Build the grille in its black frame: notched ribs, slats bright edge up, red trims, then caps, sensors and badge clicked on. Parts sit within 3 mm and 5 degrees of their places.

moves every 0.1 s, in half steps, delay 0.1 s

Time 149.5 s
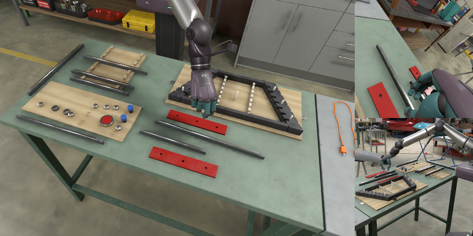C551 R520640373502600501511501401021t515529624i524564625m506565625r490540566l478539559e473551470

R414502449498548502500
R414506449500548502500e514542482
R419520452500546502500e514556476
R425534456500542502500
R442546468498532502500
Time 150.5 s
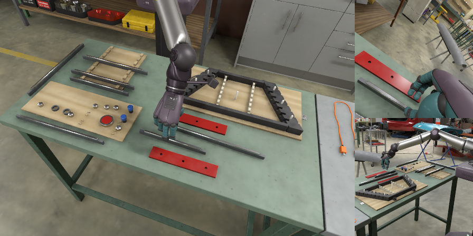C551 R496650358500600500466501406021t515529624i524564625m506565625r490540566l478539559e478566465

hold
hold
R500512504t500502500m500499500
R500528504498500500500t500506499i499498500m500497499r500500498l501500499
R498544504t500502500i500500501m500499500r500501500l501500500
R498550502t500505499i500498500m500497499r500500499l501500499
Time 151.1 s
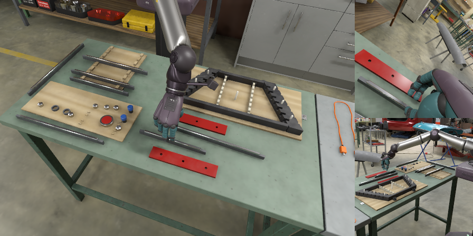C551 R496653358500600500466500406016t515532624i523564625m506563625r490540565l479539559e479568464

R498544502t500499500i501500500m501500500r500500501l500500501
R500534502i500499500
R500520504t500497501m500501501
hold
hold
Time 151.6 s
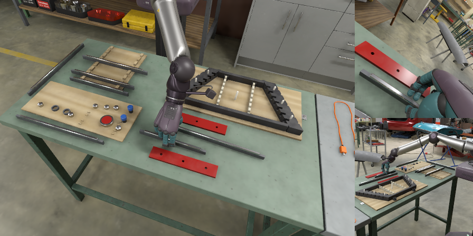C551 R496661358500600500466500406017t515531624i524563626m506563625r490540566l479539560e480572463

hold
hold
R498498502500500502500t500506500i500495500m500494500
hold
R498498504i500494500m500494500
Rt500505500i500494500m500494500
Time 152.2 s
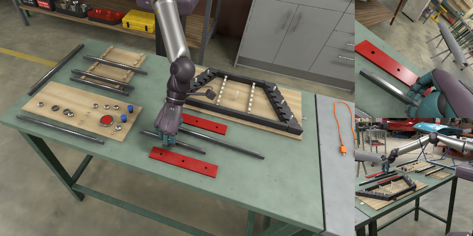C551 R496661358500600500466500406008t515535625i524559626m506558626r490540566l479539560e480573463

Rt500503500i500494500m500499500
Rt500505498i499497499m500497498
Rt501516494i498493497m500493496r500500498l500500498
R498498502t503526488i497489494m499488493r500500497l501500497
R498488502t504528487i497486494m499487493
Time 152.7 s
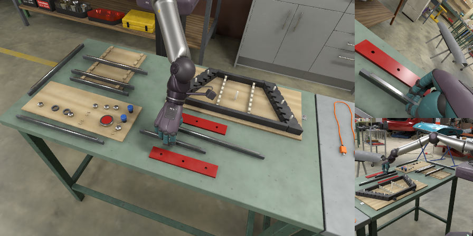C551 R496661359500600500466500406003t515537624i524556626m507556625r490540565l479539559e480573463

R498476502i497486494m499486493r500500497l501501497
R498458502t503526488r500500497
R500446504r500500497l500500498
R500444502r500500497l500500498
R500450504
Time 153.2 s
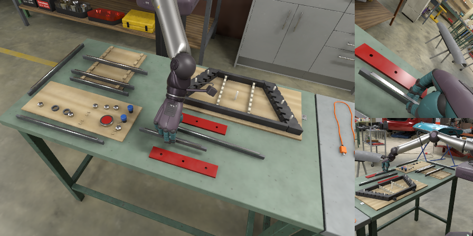C551 R496655359500600500466500406002t516538624i524555625m509556625r490540561l479540555e479568464

R498466502r500501497l500501498
hold
hold
Rt503526488r500501498l500501498
hold
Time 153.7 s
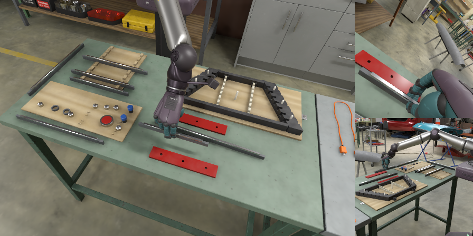C551 R496650358500600500466500406002t516538624i524555625m509556625r490541558l479541552e479566465

R498496504
Rm496485492r499502499
hold
Rl501499504
hold
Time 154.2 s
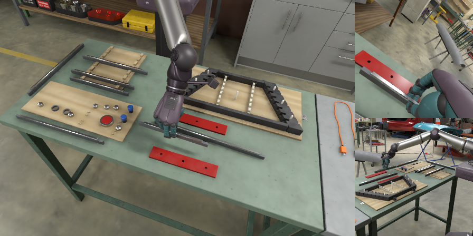C551 R496650359500600500466500406002t516538624i524556625m508555625r490543556l478542551e479565465

hold
Rl502499502
Rl502498502
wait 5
R500474504496500500500
R505450510494500503500e497466510
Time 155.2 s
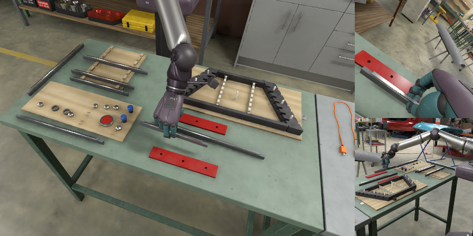C551 R496650359500600500466500406002t516538624i524556625m508555625r490543556l480539556e479565465

R523428528490500505500
R546424551490500505500
R571438577492498505500
R584458594
R591478601
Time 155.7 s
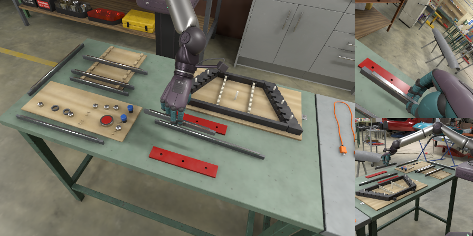C551 R504638367497600494467493406002t516538624i524556625m508555625r490543556l480539556e484547472

R595490603e551438543
R598496604500498500500e551448541
R598498604e551456541
R598498606e553460541
R598498606
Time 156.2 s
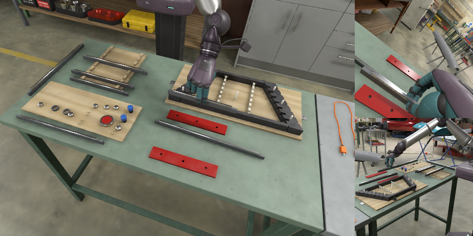C551 R524636388497600493468493406002t516538624i524556625m508555625r490543556l480539556e495535482

R598498604
R598498604500498500500
R598498604
R598498604
R598502604502498500500e548492531
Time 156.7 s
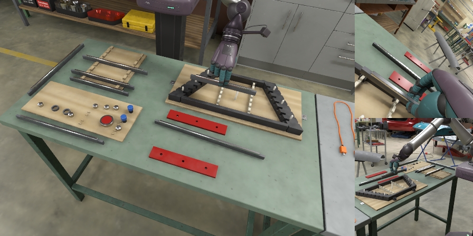C551 R545636409497600493469492405002t516538624i524556625m508555625r490543556l480539556e506530490

R597506602e547498527
R591520599e552510521
R582534590500498500500e556518514
R559546566
R536550540
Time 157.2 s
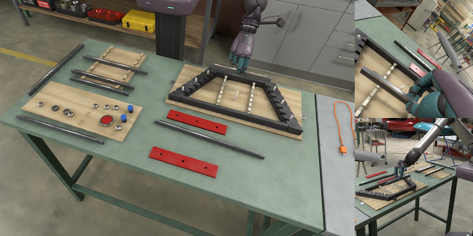C551 R564640429497600494470493405002t516538624i524556625m508555625r490543556l480539556e516531495

R514536519
R505520510
hold
hold
hold
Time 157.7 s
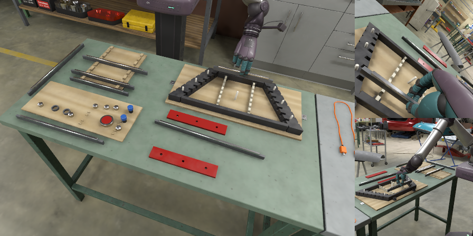C551 R567646432497600494470493405002t516538624i524556625m508555625r490543556l480539556e519534494

hold
R498500502
R498504502
R498508502
R498512502
R498512502
R498512504
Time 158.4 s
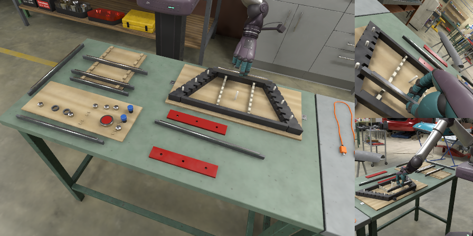C551 R567648432497600494470493405002t516538624i524556625m508555625r490543556l480539556e520535494

R498512504
R498514504
R498514502
R498512502
R498512502500498500500
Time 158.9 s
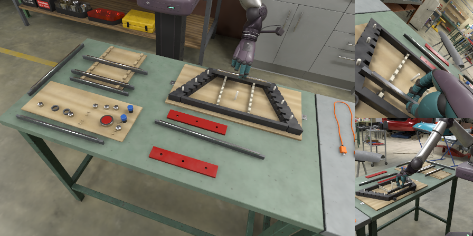C551 R567651432497600494470493405002t516538624i524556625m508555625r490543556l480539556e521537493

R498512502
R498514502
R498514502
R500512502
R500510502
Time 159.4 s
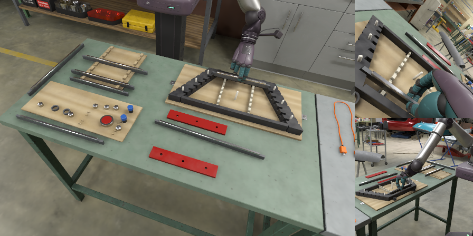C551 R566654432497600494471493405002t516538624i524556625m508555625r490543556l480539556e522538492

hold
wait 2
Rt502519492i498490496m498489494l500499501
Rt500506498i499497499m500497499
Rt500499500i500501500m500501500l500501500
Rt500497500i500503500m500503500l500501499
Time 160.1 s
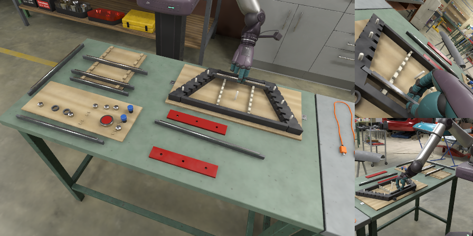C551 R567655432497600494471493405003t516538624i524557626m508556626r490543556l479538557e523539492

Rt500494500i500505499m500506499r500500501l500501500
Rt499492500i500506499m499507499r500499502l500500502
Rt499490501i500504500m499505500r500498506
Rt499489502m499501501r500499504
R499494506t499488502r500498506l501500502
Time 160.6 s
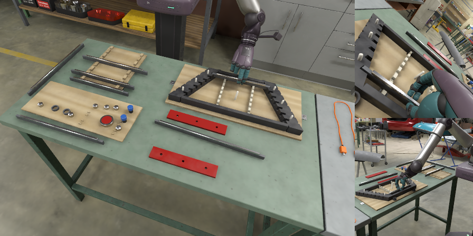C551 R567655432497600494471493405012t516536623i524563625m507564625r490542560l478539558e523539492

R499472506t499488502m500499500r500499505
R493448507t498487502
R468426505502500500500t498487503
R434422501t499496501r500500501
R397436497504502498500t501505500e422436518
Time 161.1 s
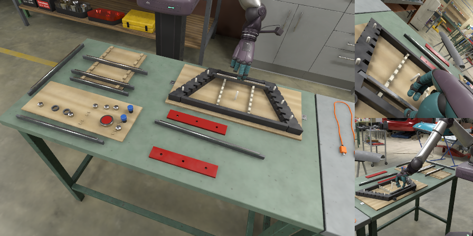C551 R564647432497600494471494405025t514523625i524563625m507563625r490540565l479539560e517531495

R375458495504502498500t501508499e417442517
R363478496504502498500
R359490497504500500500
R359496497504500500500
R359498497506500497500t500501500
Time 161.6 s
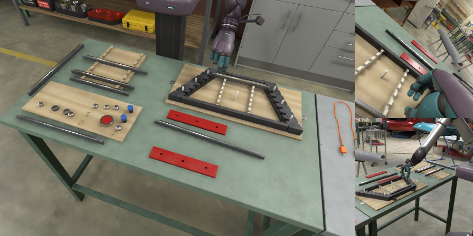C551 R538640431498600497470496405018t515530624i524563625m507563625r490540566l479539560e502521499

R357498497
R357498499504502498500
R357498499504502500500
R357498499504502498500
R357500497504502498500e440486506
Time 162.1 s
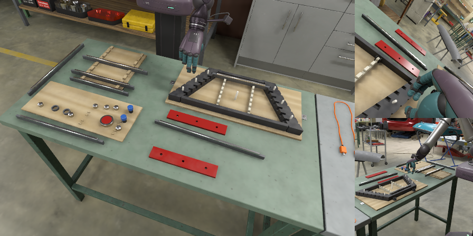C551 R509640429499600500469500405017t515531625i524563625m507563625r490540566l479539560e490516502

R357500497504500498500
R357498497504500500500
R357498499506500499500
R357498497
R357498497504502498500
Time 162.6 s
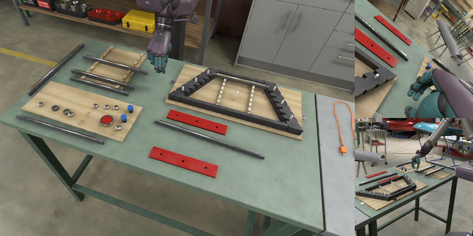C551 R480640428501600504469504405017t515531625i524563625m507563625r490540566l479539560e478514502

R357498497504502498500
R359498497504502498500
R357498497
R357500497504500498500
R357502497504500498500
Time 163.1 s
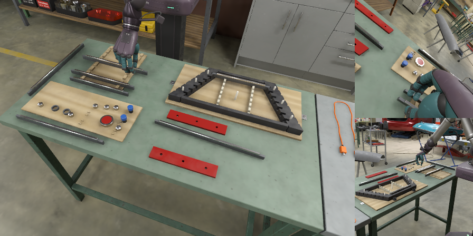C551 R451641427502600506468507406017t515531625i524563625m507563625r490540566l479539560e457517504

R359506497504500498500
R365520498
R381534499502500500500
R414546501502500500500
R446546502
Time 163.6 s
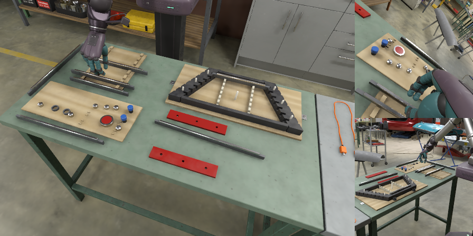C551 R424645425503600509468510406017t515531625i524563625m507563625r490540566l479539560e431527508

R474532503
R490516501
hold
hold
hold
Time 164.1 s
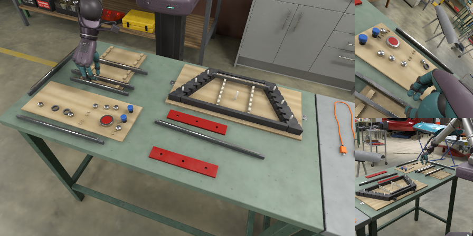C551 R419650425503599510468510406017t515531625i524563625m507563625r490540566l479539560e429530506

hold
hold
hold
R502500502
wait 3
R500508500t500499500i500501500m500502500e493510495
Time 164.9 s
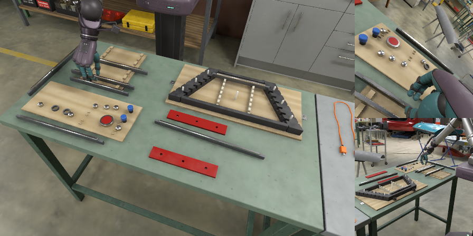C551 R419650425503599510468510406017t515531625i524563625m507563625r490540566l479539560e430530506

R500520498
R500528496
R500532496t500499500
R502532498
R500532500
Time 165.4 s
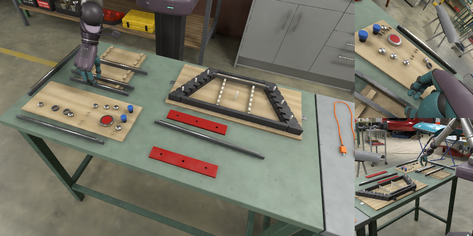C551 R419656424503599510468510406020t515530625i524564625m507565625r490540566l479539560e430533502

R500530500
R500528500
hold
R500508502
R500502502
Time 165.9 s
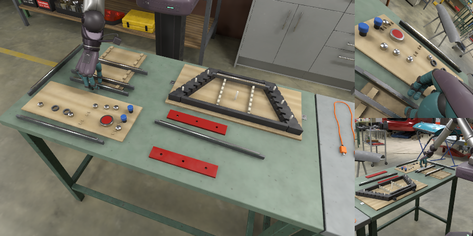C551 R419661424503599510468510406020t515529625i524564625m507565625r490540566l479539560e433535497

hold
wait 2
R502500504t500506500i500495500m500495500
R503500506
Ri500495500m500495500
Rt500505500i500494500m500495500
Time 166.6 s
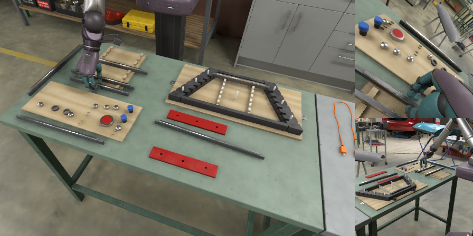C551 R420661424503599510468510406011t515534625i524560626m507560625r490540566l479539560e434534497

Rt500505500i500495500m500495500
Rt500505500i500494500m500494500
Rt500502499i499498499m499499499
R500498502t501513495i498493497m499495497r500500499l500501499
R500490502t503524490i497489495m499491494r500500497l500500497
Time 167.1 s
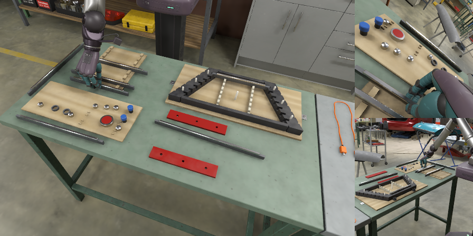C551 R420661424503599509468510406005t515536625i524556626m506556626r490540566l479539560e434534497

R500476502t504529486i497486494m499487493l501500497
R500460504t503528487r500500497l501500497
R502448504i497485494r500500497l501501497
R502446502t503526488
R502452502r500500497l500500498
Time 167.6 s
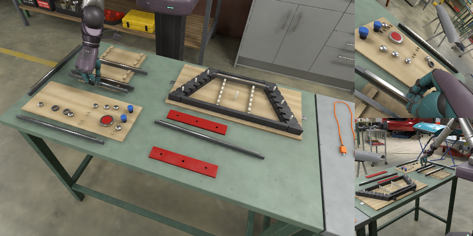C551 R420655425503600509468510406002t515539624i524556626m506556625r490540561l479539555e430531503

R500468502r500501497l500500498
hold
hold
Rr500501498l500501498
hold
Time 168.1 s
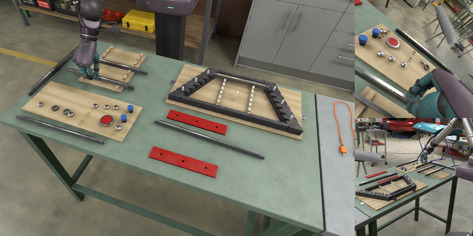C551 R420650425503599510468510406002t515539624i524555626m506556625r490541558l479540553e429530506

hold
Ri496485493l501499504
hold
hold
Rl502499503
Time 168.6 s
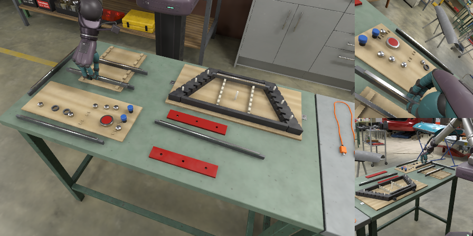C551 R420650425503599510468510406002t514539624i523556626m506556625r490542556l479539556e429530506

hold
Rl502498502
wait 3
R502476504494500501500
R508454503488500503500
R533436505482500504500
R563432505482500504500
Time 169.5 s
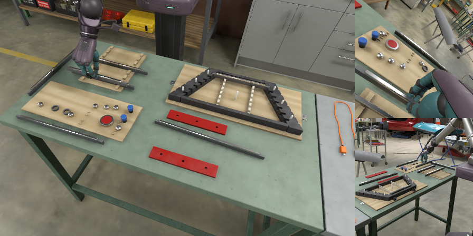C551 R420645425502600506468506405002t514539624i523556626m506556625r490542556l480537557e434525508

R589444505484500504500
R601460503490500501500
R609474503494500501500
R617484502
R627492503498500500500
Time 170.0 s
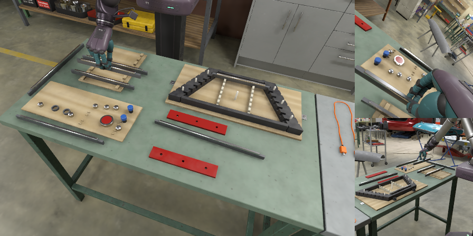C551 R439637425501600497468498405002t514539624i523555626m506556625r490542556l480537557e466515503

R635494502
R639496501
R641498501
R639500503
R639500503
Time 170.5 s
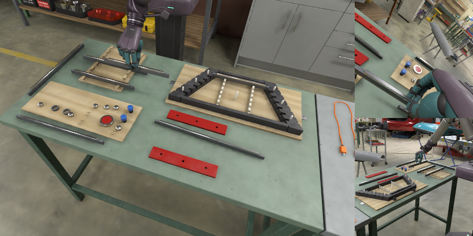C551 R466636425501600497468497405002t514539624i523555626m506556625r490542556l480537557e494515504

R639498503
R639498503
R639498503
R639498503
R639498503
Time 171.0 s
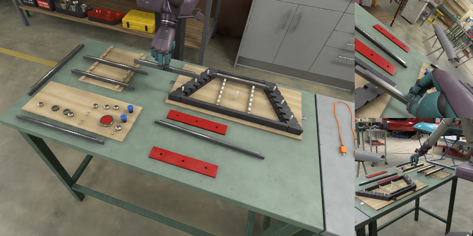C551 R495636425501600497468497405002t514539624i523555626m506556625r490542556l480537557e515518511

R639498503
R637498504
R637498504
R637498504
R639498503
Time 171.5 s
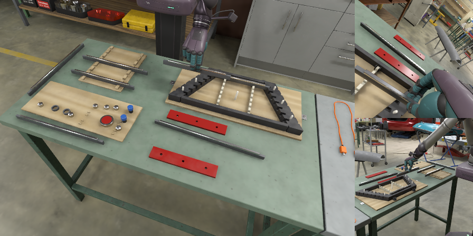C551 R524636426501600497468497405002t514539624i523555626m506556625r490542556l480537557e528524518

R639500503
R637502504
R633510504
R627522503
R607536503
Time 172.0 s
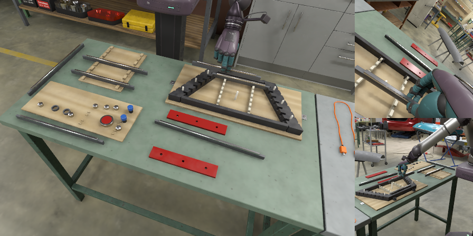C551 R552637426501600497468497405002t514539624i523555626m506556625r490542556l480537557e539532521

R573546502
R540544502
R518528502
hold
R500502502
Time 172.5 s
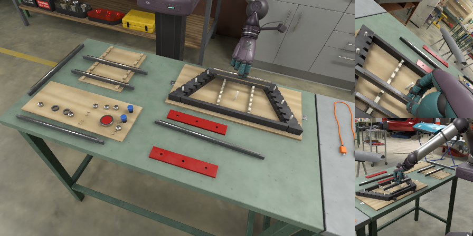C551 R565645426501600497468497405002t514539624i523555626m506556625r490542556l480537557e545539520

hold
hold
hold
R498498502
hold
R496498502
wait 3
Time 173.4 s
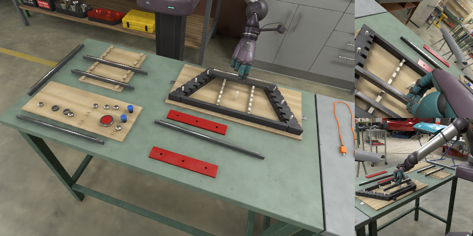C551 R565645426501600497468497405002t514539624i523555626m506556625r490542556l480537557e545539520

hold
R498502502
R498506502
R498510502
R498512500500502500500
R498514500
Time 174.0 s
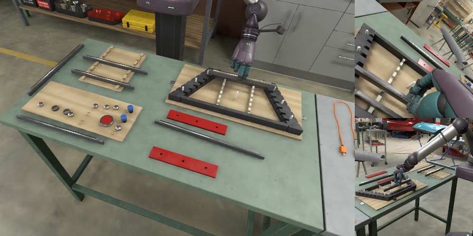C551 R565647426501600497468497405002t514539624i523555626m506556625r490542556l480537557e545540520

R498514500
R498512502
R498512502
R498512502
R498514502
